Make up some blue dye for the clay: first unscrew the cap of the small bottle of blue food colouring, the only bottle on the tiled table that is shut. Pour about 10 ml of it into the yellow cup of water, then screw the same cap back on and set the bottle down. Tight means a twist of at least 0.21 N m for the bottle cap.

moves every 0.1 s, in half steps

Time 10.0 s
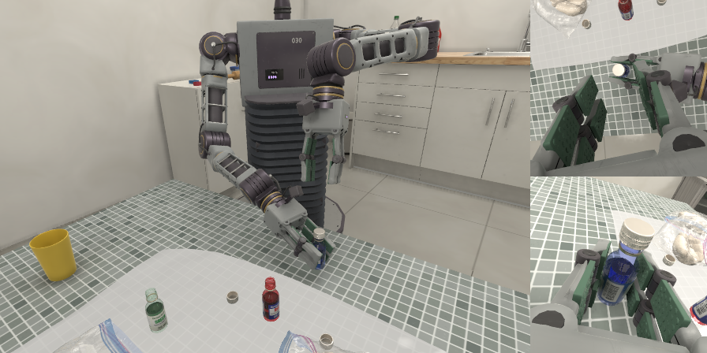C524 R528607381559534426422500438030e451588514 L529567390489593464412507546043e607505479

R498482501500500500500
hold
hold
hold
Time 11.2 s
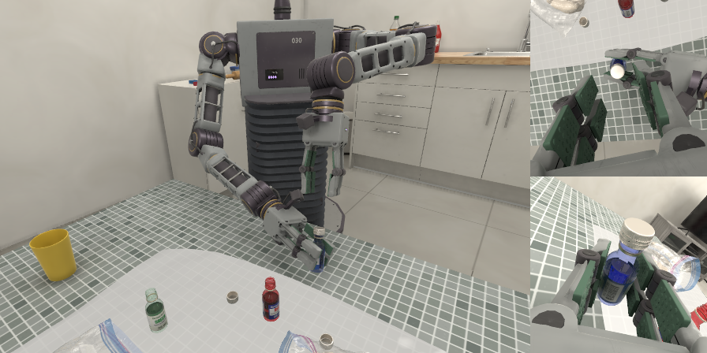C524 R526605376556513418423471443030e444586510 L528575388489593465412507546043e606508479

R499494498493500503500 L495570483
L496570480498500501496
R501494504 L495560483
L497544486
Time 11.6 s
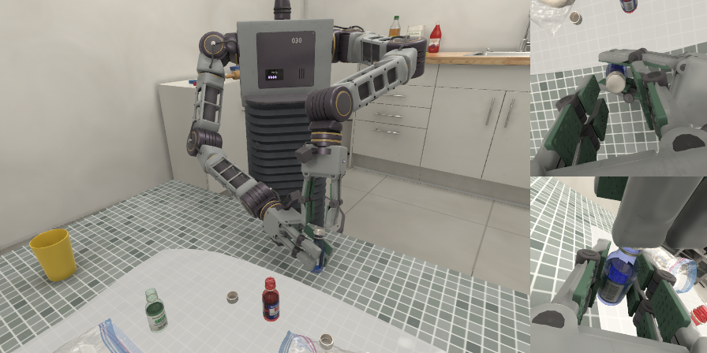C524 R526605376556513418423470443030e443585509 L528589383489593465412507546038e600516478

L496530491
L498518494500500500500
L497508499
hold
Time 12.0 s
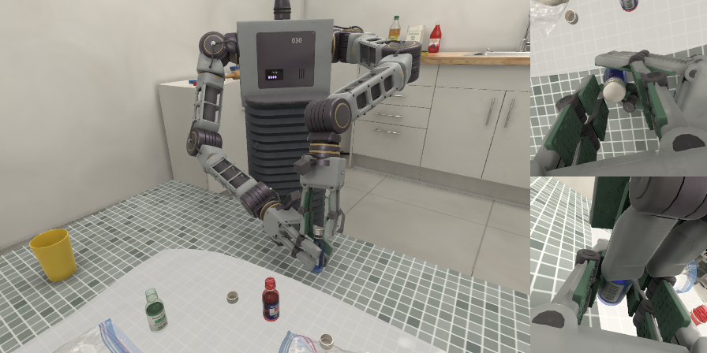C524 R526605376556513418423470443030e443585509 L527593382489593465412507546038e597519477

R501496502498500501500
L501496502500500500474
hold
L501496502
